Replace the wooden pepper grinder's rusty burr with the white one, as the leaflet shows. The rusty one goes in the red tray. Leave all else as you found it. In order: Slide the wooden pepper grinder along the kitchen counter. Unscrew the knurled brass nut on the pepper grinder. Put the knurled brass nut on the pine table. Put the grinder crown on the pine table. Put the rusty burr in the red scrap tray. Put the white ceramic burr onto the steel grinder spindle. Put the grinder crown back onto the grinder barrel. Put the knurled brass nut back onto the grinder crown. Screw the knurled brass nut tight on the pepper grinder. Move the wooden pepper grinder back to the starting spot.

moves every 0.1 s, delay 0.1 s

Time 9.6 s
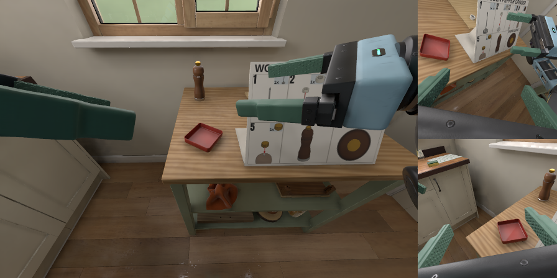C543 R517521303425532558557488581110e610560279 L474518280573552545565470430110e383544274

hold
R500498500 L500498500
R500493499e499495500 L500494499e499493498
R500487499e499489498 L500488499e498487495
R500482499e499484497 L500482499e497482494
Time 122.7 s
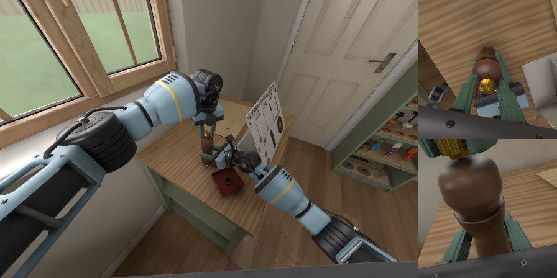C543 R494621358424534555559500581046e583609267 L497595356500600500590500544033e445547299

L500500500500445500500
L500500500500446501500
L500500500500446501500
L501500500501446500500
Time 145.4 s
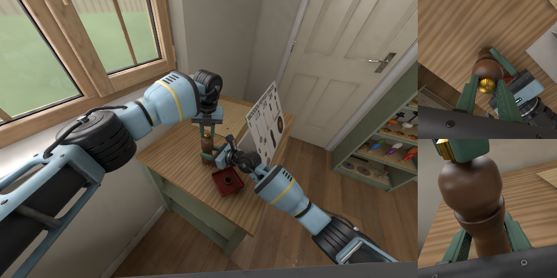C543 R494621358424534555559500581046e583609267 L497595356500600500600500494024e446546299

hold
L500500500500511500500
L500500500500532500500
L500500500500546500500
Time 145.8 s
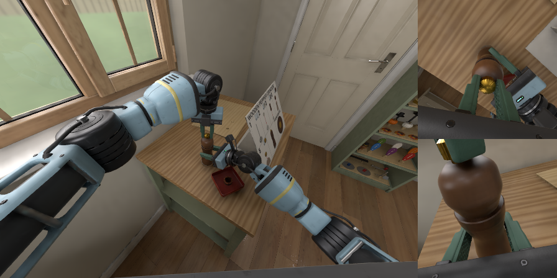C543 R494621358424534555559500581046e583609267 L497595356500600500598500480023e445546299

L500500500500550500500
L500500500499550500500
L500500500499550500500
L500501500499550500500
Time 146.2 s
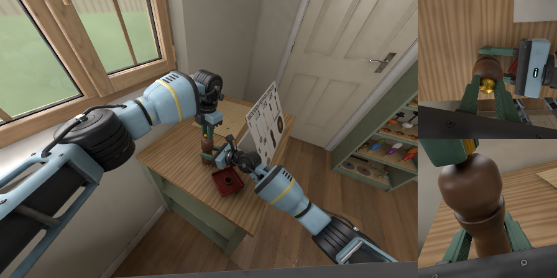C543 R494621358424534555559500581046e583609267 L497595356500600500558500419023e445546299

L500501500499551500500
L500501500499551500500
L500501500499550500500
L500501500499550500500
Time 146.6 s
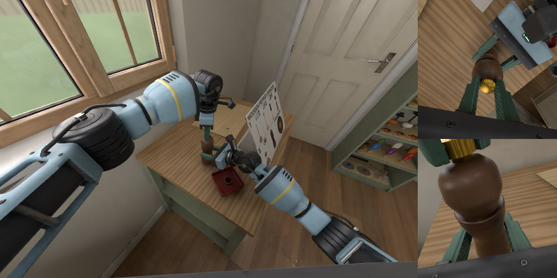C543 R494621358424534555559500581046e583609267 L497595356500600501485501401023e445545299

L500501500499550500500
R500501500500500500500 L500501500499551500500
L500501500499551500500
L500501500499539500500
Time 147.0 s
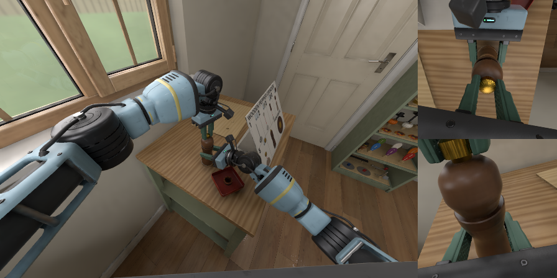C543 R494621358424534556559500581046e583609267 L497595356500600501421500439023e445545299

L500501500499519500500
hold
hold
L500501501500501500522
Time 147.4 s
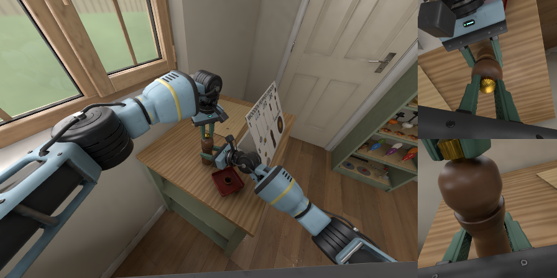C543 R494621358424534556559500581046e583609267 L497595356500600500408500461023e445545299

hold
L500500500
hold
L500498500500500500510
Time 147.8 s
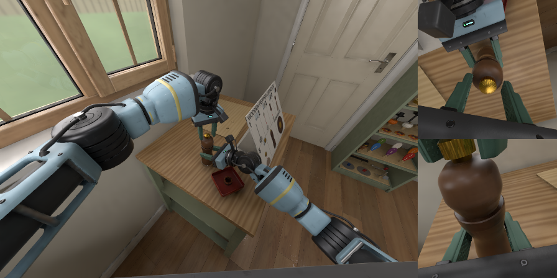C543 R494621358424534555559500581046e583609267 L497595356500600500408500462045e445545299

L500488500
L500477499500500500508
L502470494
R499499500 L504468487500500500507
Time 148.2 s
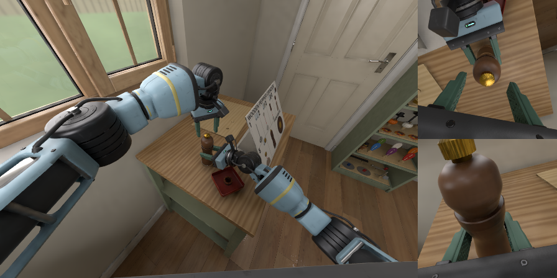C543 R494621358424534555559500581046e583609267 L497589355500600500408500462063e445542299

R497493501 L507466477
R492485502 L508466469500499500507
R479480505500501501500 L509465466
R466483508501502501500 L508466468499500500503e494479498
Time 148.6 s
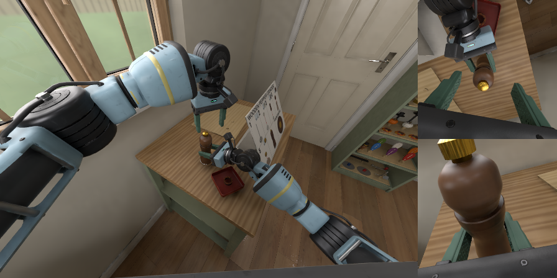C543 R492618359424534555559500581046e581609268 L500574344500600501408501461077e439535299

R456487510501503500500 L507474473e495481497
R452487512501503500500 L505481481e497482497
R454492511500503501500 L503491490
R458496510500503501500 L501497496500500500500
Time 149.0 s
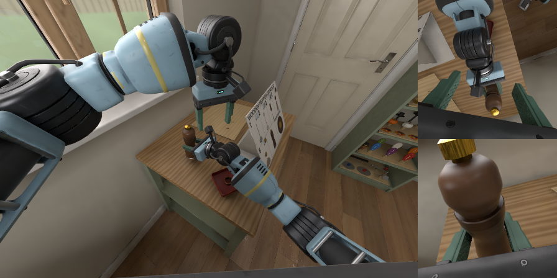C543 R473613364426534558562500579046e565608273 L503563334500600500408500462080e437527298

R461501510500503500500
R462503510 L500500500
R463506509501502500500
R465506508501503500500
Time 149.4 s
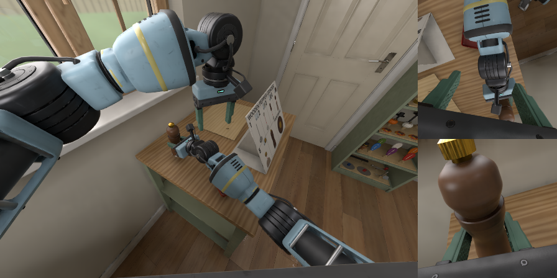C543 R455615369428534561565500576046e547603277 L503563333500600500408500462080e437526297

R474507505
R484507503
R493509502
R498510501500500501524
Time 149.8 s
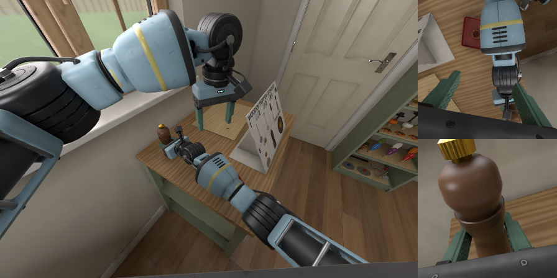C543 R445619371430534562566500575046e535597278 L503563333500600500408500462080e437526297

R501507500
hold
L500500500
R502501499500500499510
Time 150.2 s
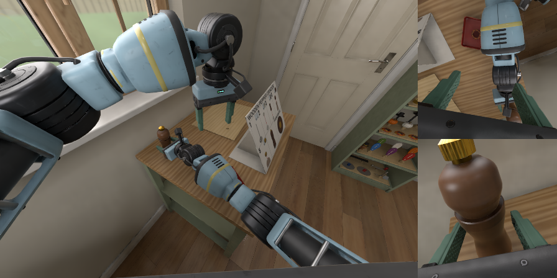C543 R445621371429533562566500575070e534597279 L503563333500600500408500462080e437526298

R508497493
R516493486500500500510
R522489481
R524486479
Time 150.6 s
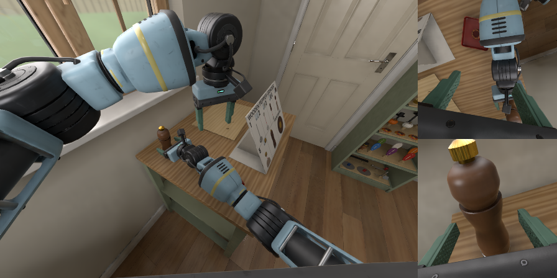C543 R450619367430534563566499575090e538602276 L503563333500600500408500462080e437526298

R526481478
R527477476
R523479479
R517485485
